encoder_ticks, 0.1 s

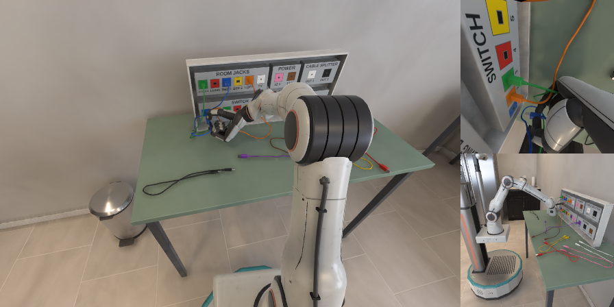R joints 5 24 96 43 70 55, 729 185 101, 38 93 0, 0 0 -100, 0, tips 24 52 154, 26 81 157, 9 64 89, -14 61 79, -31 59 72. Torso joints 312. Base. Camera 23 148 583, 71 -7 -70, -10 -100 0
2101,2319,3140,2535,2846,2668,0,24,52,154,26,81,157,9,64,89,-14,61,79,-31,59,72,312,0,0,2048

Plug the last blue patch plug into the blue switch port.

2093,2345,3087,2487,2867,2738,0,28,79,139,32,54,140,9,63,89,-14,61,79,-30,59,73,313,0,0,2048
